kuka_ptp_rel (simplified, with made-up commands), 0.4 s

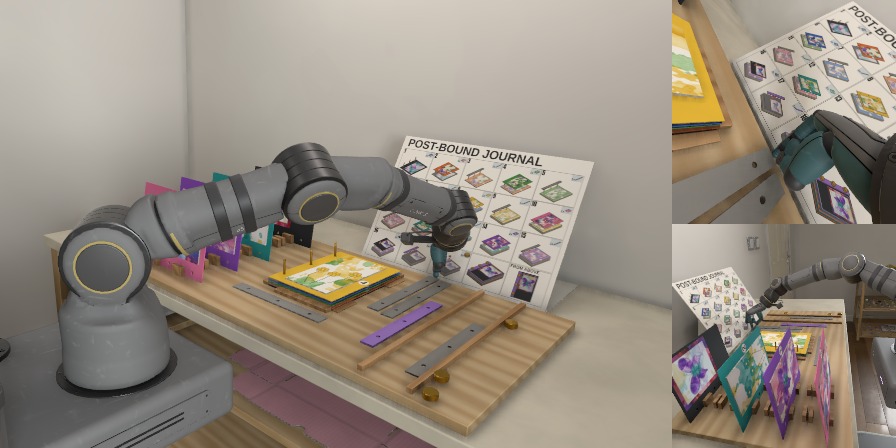R joints 39 65 36 53 13 40 -68, 676 -128 856, 17 10 -98, 85 49 20, 0, tips 17 37 67, 15 40 104, 5 37 62. Torso joints 489. Base. Camera -279 -631 1254, 75 60 -28, 64 -77 5

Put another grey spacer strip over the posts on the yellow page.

PTP_REL {A1 11.75, A2 -7.29, A3 7.04, A4 19.63, A5 -0.36, A6 -7.40, A7 -3.39}
